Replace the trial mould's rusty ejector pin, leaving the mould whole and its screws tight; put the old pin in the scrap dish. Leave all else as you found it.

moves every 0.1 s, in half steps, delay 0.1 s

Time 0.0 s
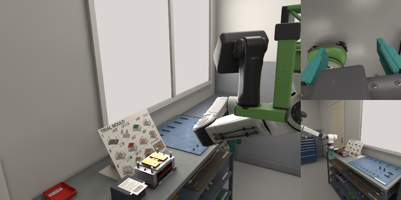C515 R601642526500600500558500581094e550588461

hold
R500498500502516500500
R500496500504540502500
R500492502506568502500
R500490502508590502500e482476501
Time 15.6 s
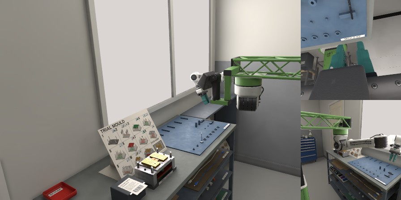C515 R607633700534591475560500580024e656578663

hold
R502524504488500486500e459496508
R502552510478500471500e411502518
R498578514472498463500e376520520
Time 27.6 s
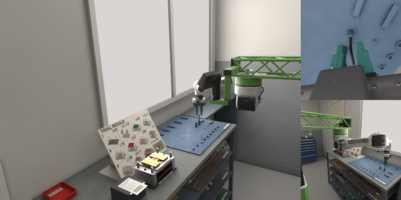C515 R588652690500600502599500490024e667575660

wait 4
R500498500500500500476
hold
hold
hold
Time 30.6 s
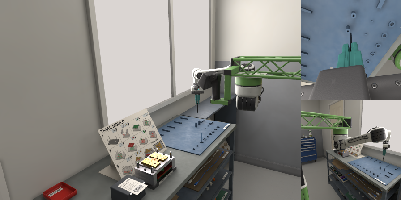C515 R583627683500600500599500490004e665565656

B484535500
B482540500
B481542501
B481541501
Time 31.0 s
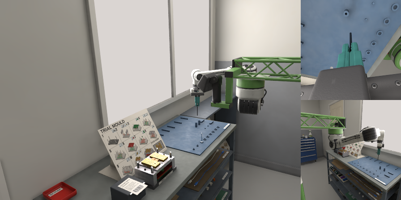C515 R580627667500600500599500490004e662565641

B483537500
B487529500
R500500503 B491519500
hold
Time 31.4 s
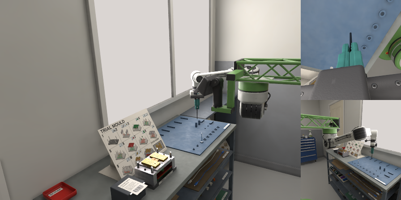C515 R576627650500600500599500490004e658565624

hold
hold
hold
hold
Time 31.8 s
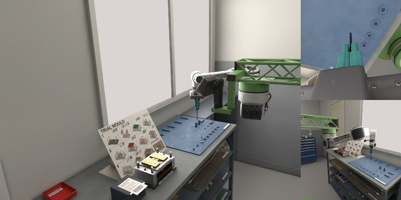C515 R576627648500600500599500490004e658565622

R498500496
R485498478
R471498456
R454498426
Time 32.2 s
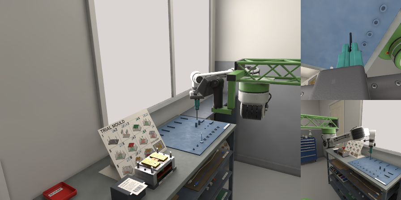C515 R575627646500600500599500490004e657565622

R439498404e459500514
R431498393e445510520
R431498390
R431498390
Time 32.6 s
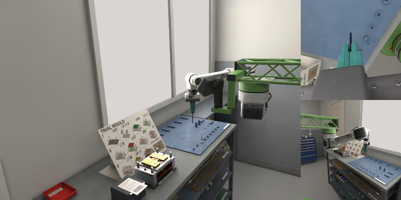C515 R563626628500600500599500490004e649565625

R431498390
R431500390e407506511
R431498390e398514508
R431498390
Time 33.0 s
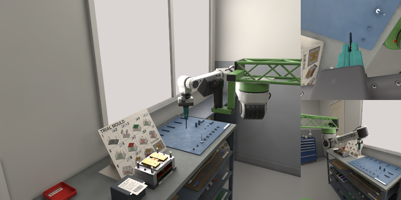C515 R548626605500600500599500490004e631564627

R431498390499502501500
R431498390
R431498390
R431496390e386484458
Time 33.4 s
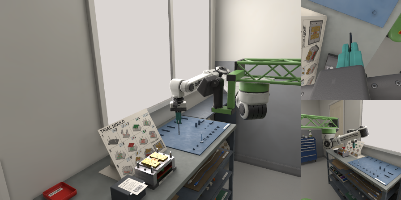C515 R534626582500600500599500489004e608563625

R431498390e388484449
R431498390e390490442
R431498390e392498436
R431496390e398500428
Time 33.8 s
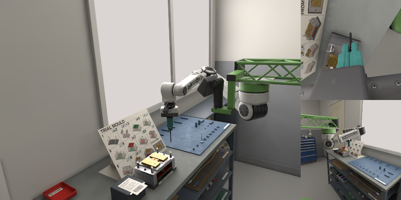C515 R519626558501600500599499489004e583560615

R431498390e403502422
R431498390e409506416
R432498391e416510412
R432498391e421512403
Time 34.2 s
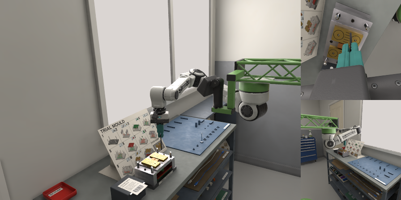C515 R504625535501600500599499489004e562561598

R431498393e429514400
R435500400e438516400
R445506412e451518409
R463520443
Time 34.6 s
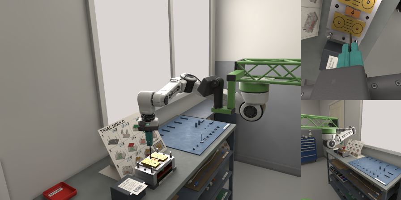C515 R490625512501600500599499489004e547564577

R482534475
R496526496
hold
hold
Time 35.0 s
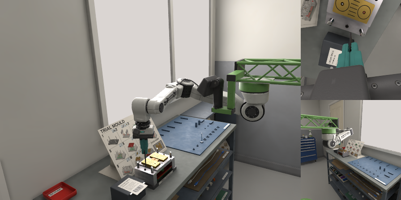C515 R485631504500600500599500489004e542568569

R499500501
hold
R500500503
R496506516
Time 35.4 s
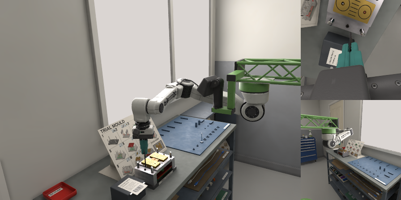C515 R484631504500600500599500489004e542568569

R492514526501502499500
R492518520
R496516507500500500500
R499510501
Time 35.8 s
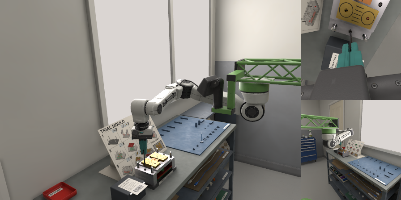C515 R483633508501600500599499488004e542570571

R500508500
R501508499
R501510499
R501506501
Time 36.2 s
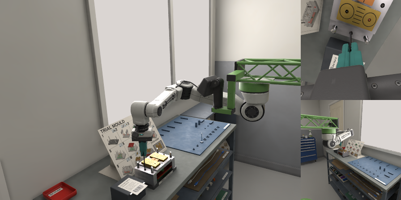C515 R483635508500600500599500488004e542571571

hold
hold
R500502500
R500502500500498500500
R500502500500486500500
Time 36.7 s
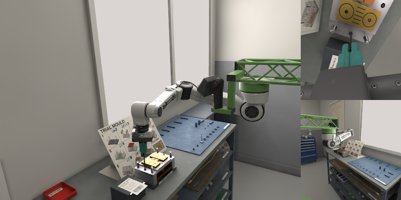C515 R483636508500600500599500488004e542572571

R500502500500472500500e500500500
R500502500500452500500
R501502501501434501500
R501502501501408501500e497514503
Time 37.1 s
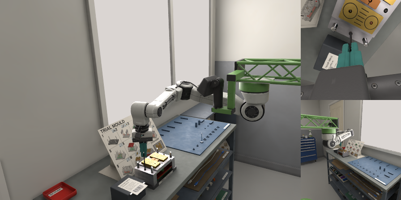C515 R483636508500600500600500508004e542572571

R501502501501388499500
R499502501501380499500e497520503
R500502500500378500500
R500502500500378500500e499516504
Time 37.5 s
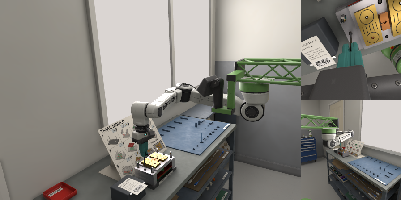C515 R483636508500600500568500574004e541576572

R500502500500378500500
R500502500500376500500e499512501
R500502500500384500500
R500502500500426500500
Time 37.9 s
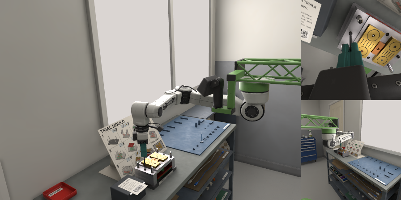C515 R483636508500600500486500599004e541579573

hold
hold
hold
R500502500501450501500
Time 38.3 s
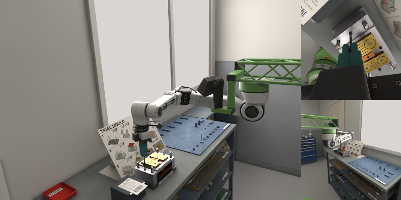C515 R483636508500600500455500589004e540580573

R500502500501400501500e500510503
R500502500500380500500
R500502500500378500500e500510503
R500502500500378500500
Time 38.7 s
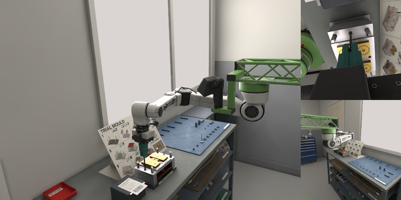C515 R483636508500600500414500552004e540582573

R500502500500378500500e500510503
R500502500500378500500
R500502500500376500500e499508499
R500502500501378501500
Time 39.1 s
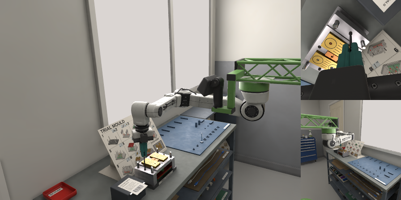C515 R483636508500600499406500466004e540584573

R500502500501378501500
R500502500500378500500e499508499
R500502500500378500500
R501502501501378501500e497506497
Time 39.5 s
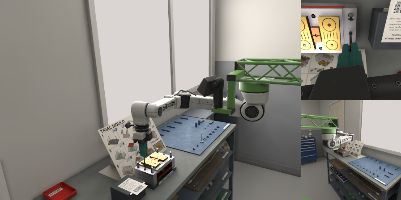C515 R483636508500600499467499406004e540586573

R501502501501378501500
R500502500500378500500e500506500
R500502500501386499500
R500502500501426499500
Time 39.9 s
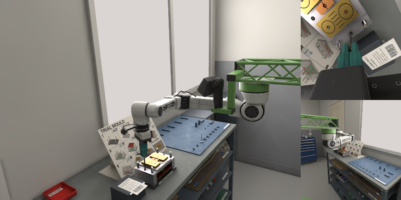C515 R483636508500600499552499415004e540588573

hold
R501502501500496500500
hold
hold
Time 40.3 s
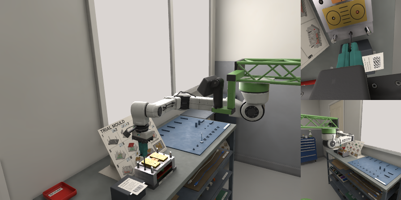C515 R483636508500600500577499436004e539588573

R500494500
R500488500500508500500
R501484501500550500500e501482501
R501488501500594500500e503480503
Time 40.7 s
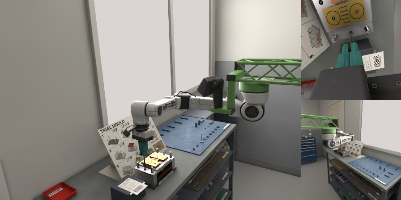C515 R483635508500600500573499432004e539588572

R500494500500616500500e500486497
R500498500500620500500
R500498500500620500500e501492501
R500500500500620500500
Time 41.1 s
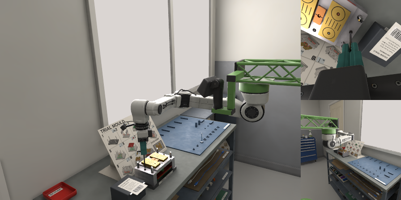C515 R483633508500600499498499400004e540585573

R500500500500620500500e501490501
R501500499500622500500
R500498500500622500500e501484499
R500500500500620500500
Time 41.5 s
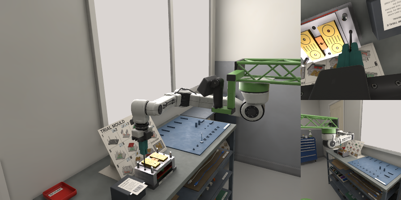C515 R483634508500600500422500438004e540583573

R501498501500620500500e501484499
R501498499500622500500
R500498500500622500500e501486499
R500500500500620500500
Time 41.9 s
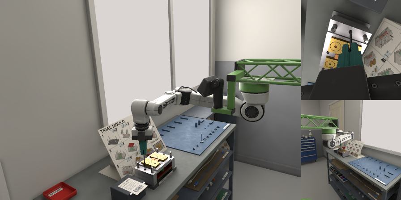C515 R483633508500600500402500521004e540580573

R501500501500620500500e503484500
R501500499500622500500
R500498500500622500500e503482497
R500498500500622500500
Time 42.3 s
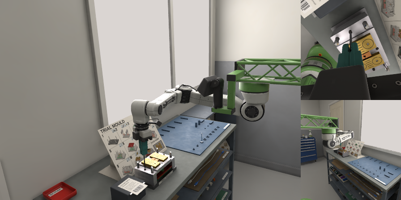C515 R483634508500600501454500589004e541577572

R500498500499620501500e504478498
R501500499499620501500
R501498501500622500500
R501500501500622500500e503478494
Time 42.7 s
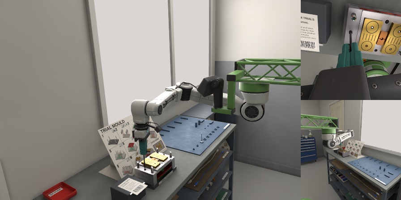C515 R483634508500600500540500592004e541573572

R500500500500620500500
R501502499499612501500
R500510500500572500500e503494500
R500514500500528500500e500498497
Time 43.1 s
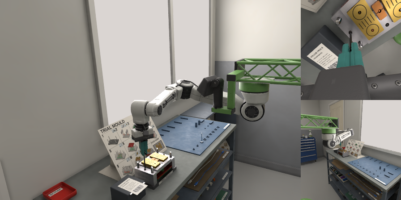C515 R483634508500600500594500533004e542570571

hold
hold
R500502500
hold
R500502500500492500500
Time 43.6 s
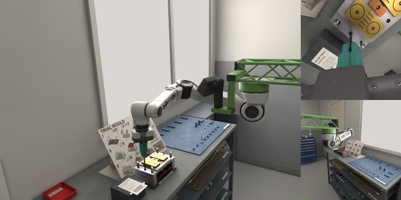C515 R483636508500600500596500528004e542570571

R501502501500452500500
R501502501500406500500e497516506
R501502501500382500500
R500502500500378500500e496522504
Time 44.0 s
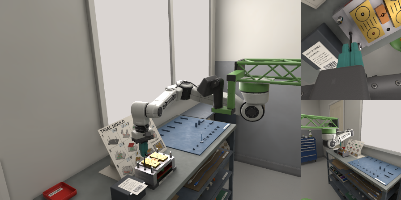C515 R483636508500600500581500558004e542572571

R500502500500378500500
R500502500500378500500e497518503
R500502500500378500500
R500502500500378500500e499516504
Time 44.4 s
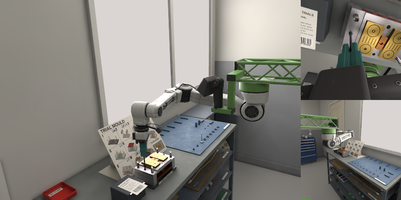C515 R483636508500600500506500600004e541576572

R500502500500378500500
R500502500500378500500e499514501
R500502500500378500500
R500502500500378500500e499514501
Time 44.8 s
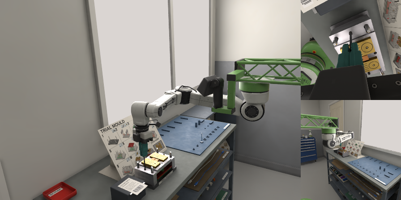C515 R483636508500600500427500568004e541579573

R500502500501378501500
R500502500500376500500e500514503
R500502500500376500500
R500502500500378500500e500512503
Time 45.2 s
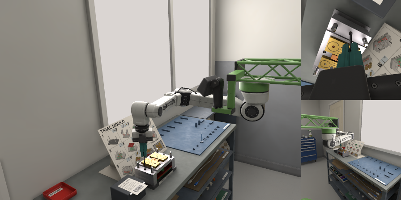C515 R483636508500600500401500486004e540582573

R500502500500378500500
R500502500500378500500e499508499
R501502501500378500500
R501502501499378501500e500508503
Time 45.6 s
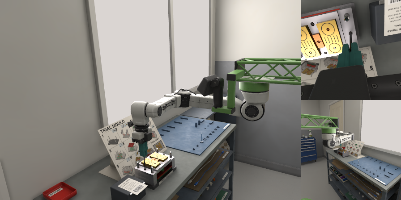C515 R483636508501600500448500415004e540584573

R501502501500380500500
R500502500500380500500e500506500
R500502500500378500500
R500502500500386500500
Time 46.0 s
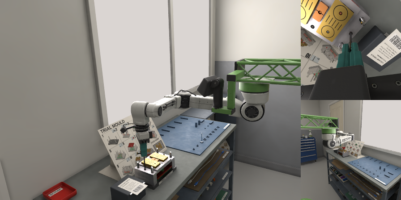C515 R483636508500600499533499405004e540586573

R500502500500428500500e500504500
R501502501500472500500
hold
hold
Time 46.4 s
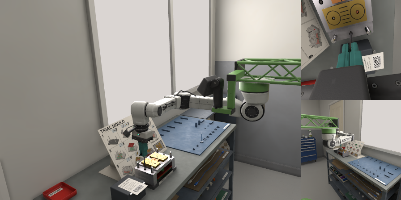C515 R483636508501600499577499436004e540587573

R500494500
R500488500501508499500
R500484500501550501500
R500488500501594501500e503488503
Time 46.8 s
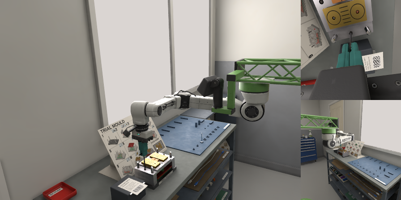C515 R483635508501600500576499435004e540586572

R500494500500616500500e503488503
R500498500500620500500e501486499
R501500501500622500500
R501498501500622500500e501488501
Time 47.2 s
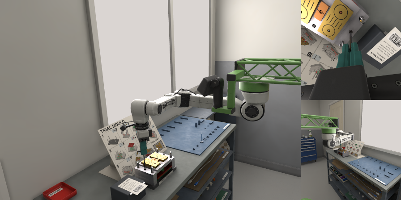C515 R483634508500600500510500400004e540584573

R500498500500620500500
R501500499500620500500e501484499
R501500499500622500500
R500498500500622500500
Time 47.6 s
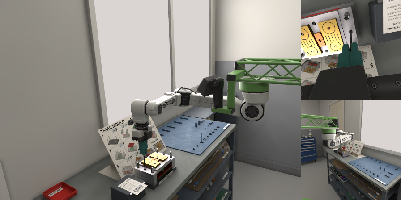C515 R483634508500600500429500429004e540582573

R500498500500620500500e501484499
R500500500500620500500
R500498500500622500500e504484501
R501500499500622500500
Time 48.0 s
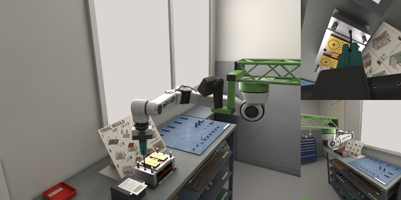C515 R483633508500600500400500510004e541579573

R503498500500620500500e503484500
R501500501500620500500
R500500500500622500500e506480500
R500500500500622500500
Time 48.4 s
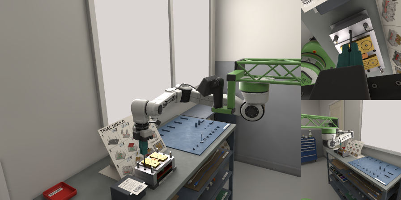C515 R483633508500600500444500583004e541576572

R500496500500620500500e504478496
R500498500499620501500
R501498499500622500500e506474494
R500500500500622500500
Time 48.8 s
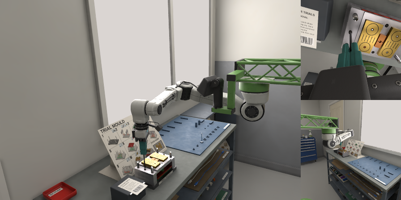C515 R483633508500600500529500596004e542572571

R500500500500622500500e504476493
R500504500500612500500
R501508499500572500500
R501514499
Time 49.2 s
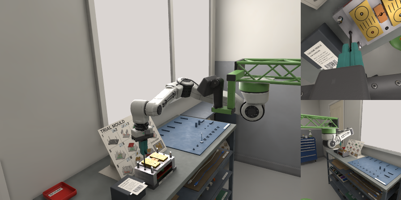C515 R483634508501600500592499540004e542567570

R500512500
R501504501500500500500
hold
hold
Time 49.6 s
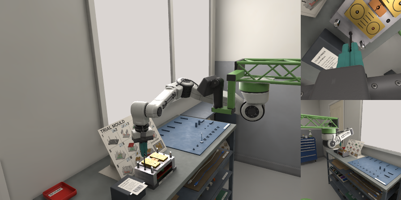C515 R483636508501600500596499528004e542568570

R500502500500450500500e500506503
R500502500500402500500
R500502500500380500500e496520504
R500502500500378500500
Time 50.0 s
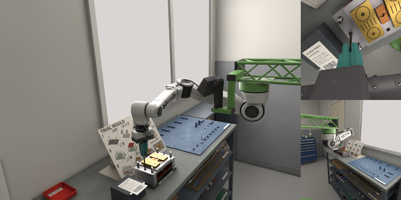C515 R483636508500600500581500559004e542569571

R501502501500378500500e496524507
R501502501500378500500
R500502500500378500500e497516503
R500502500500378500500
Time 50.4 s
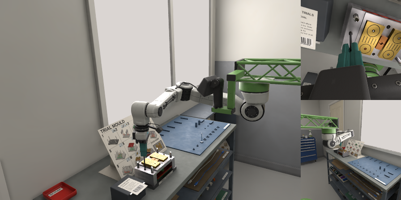C515 R483636508500600500506500600004e541574572

R500502500500378500500
R500502500500378500500e497518503
R500502500500378500500
R500502500500378500500e499514501
